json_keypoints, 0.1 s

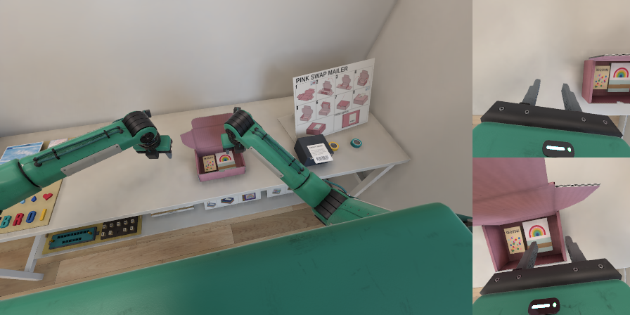R 603 -115 903, 28 -1 -96, 0 -100 1, 58. L 614 167 931, 24 -1 -97, -17 -99 -4, 45. Base. Head -12 55. Camera 126 -14 1547, 56 -12 -82, -21 -98 0
{"right": {"points": [569.8, -113.7, 1017.8, 603.3, -75.8, 902.2, 603.3, -153.7, 903.0]}, "left": {"points": [584.9, 167.6, 1047.4, 608.3, 134.7, 929.8, 619.2, 199.2, 932.1]}, "base": [0.0, 0.0, 0.000], "head": [-0.209, 0.959]}

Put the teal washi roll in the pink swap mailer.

{"right": {"points": [560.9, -168.6, 1019.9, 597.5, -130.4, 905.4, 597.4, -208.3, 905.8]}, "left": {"points": [585.0, 167.9, 1047.3, 608.5, 134.9, 929.7, 619.3, 199.3, 932.0]}, "base": [-0.1, 0.1, 0.000]}
